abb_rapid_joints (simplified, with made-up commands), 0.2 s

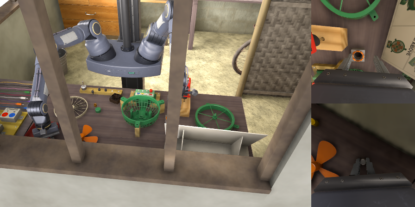R joints 16 75 16 45 -32 49 -31, 699 -254 17, 22 14 -97, 55 -84 0, 17. L joints 3 40 -21 99 -10 37 79, 465 339 93, 0 0 -100, 100 0 0, 65. Torso joints 575. Base. Camera 1465 325 1085, -73 -7 -68, -10 99 1
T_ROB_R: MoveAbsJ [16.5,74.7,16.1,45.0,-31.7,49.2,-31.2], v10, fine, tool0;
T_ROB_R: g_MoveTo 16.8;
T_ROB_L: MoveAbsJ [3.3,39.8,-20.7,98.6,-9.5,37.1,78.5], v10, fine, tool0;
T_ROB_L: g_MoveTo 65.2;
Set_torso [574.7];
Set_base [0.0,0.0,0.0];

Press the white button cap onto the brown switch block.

T_ROB_R: MoveAbsJ [16.3,74.0,16.1,45.4,-31.6,49.5,-31.1], v30, fine, tool0;
T_ROB_R: g_MoveTo 7.5;
